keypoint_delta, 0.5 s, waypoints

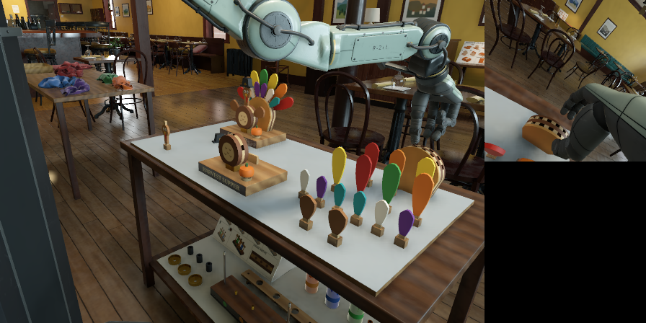R 466 246 799, 0 100 0, 84 0 55, 54, tips 20 19 149, 31 92 150, 8 93 150, -13 48 79. Base. Camera 420, 0 38 93, 100 -1 0

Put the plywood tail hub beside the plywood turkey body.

R499552503505500504498499499t500502500i499498500m500498500r500500501 B500500500
